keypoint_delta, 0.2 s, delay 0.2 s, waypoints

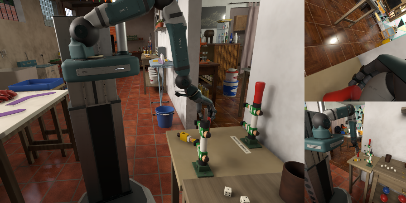R 257 381 791, 11 97 -24, 92 -1 40, 25, tips 15 27 124, 22 66 125, 4 68 125. Base. Camera 467, -1 33 94, 100 4 0

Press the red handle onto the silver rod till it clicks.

R492434475513500506487500494t506548474i498466484m501480492 B499500500
